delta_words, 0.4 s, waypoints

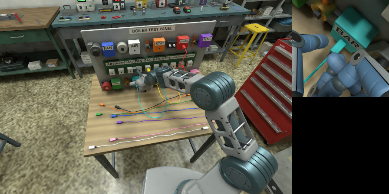R -40 621 627, -34 77 53, 94 26 23, 6, tips 0 -39 157, -23 0 98, 0 -14 135, -1 0 151. Base. Head 9 50. Camera 697, 0 76 65, 100 0 0

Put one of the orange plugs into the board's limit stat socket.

R left 29 up 34 near 46 tipaway 1 ccw 15 open 4t500500500i500500500m500504505r504500498 B500500500 E500500
